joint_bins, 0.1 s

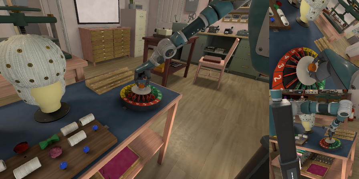R joints 84 133 -132 117 -137 12 -147, 169 -504 94, 0 0 -100, 95 -31 0, 14, tips 14 25 124, 16 63 126, 6 44 69, -10 40 61, -21 39 55. Torso joints 742. Base. Camera 272 102 414, -10 -86 -50, -100 9 4

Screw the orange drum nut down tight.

150 141 123 135 110 157 151 1 129 131 127 129 125 127 128 128 127 128 128 128 128 128 128 130 128 128 128
